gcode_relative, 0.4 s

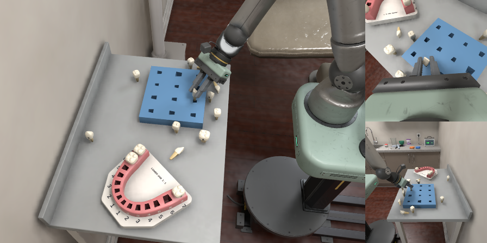R 473 1 82, 49 48 -73, 70 -72 0, 18. Base. Camera 428 694 904, 7 -57 -82, -99 -13 0

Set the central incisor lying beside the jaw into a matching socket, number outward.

G91 G1 X14.0 Y34.2 Z40.2 A-0.7 B0.8 C5.0 S14.5
